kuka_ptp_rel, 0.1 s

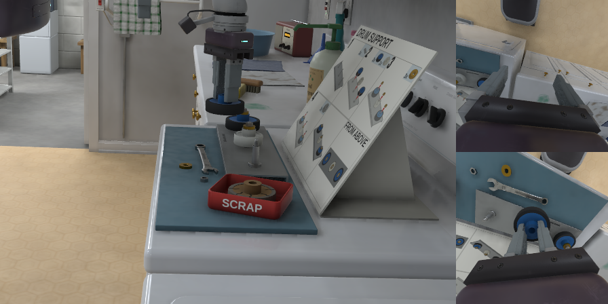R joints -1 44 21 81 0 34 -27, 509 -179 130, 0 0 -100, -47 88 0, 25. L joints -1 8 19 123 0 30 0, 356 185 252, 1 0 -100, 0 100 0, 94. Torso joints 903. Base. Camera 325 -1400 370, 15 95 -28, 99 -14 6

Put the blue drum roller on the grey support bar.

R: PTP_REL {A1 1.61, A2 0.78, A3 -0.63, A4 -1.25, A5 0.01, A6 1.08, A7 -1.62}
R: GRIP(0.0)
L: PTP_REL {A1 0.04, A2 -0.01, A3 0.00, A4 0.02, A5 0.02, A6 -0.01, A7 -0.06}
